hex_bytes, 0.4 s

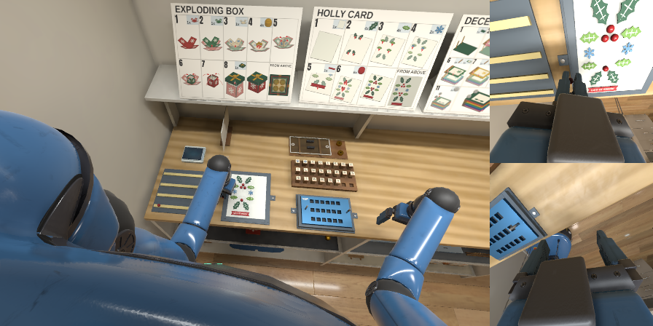R 529 802 241, 0 100 0, 92 0 -39, 94. L -87 871 394, -1 100 0, 92 1 -38, 11. Base. Head 23 58. Camera 919, 0 85 53, 100 0 0

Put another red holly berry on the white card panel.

8008008008008008000009DAB2D88D7FC80087BE47800800800800800
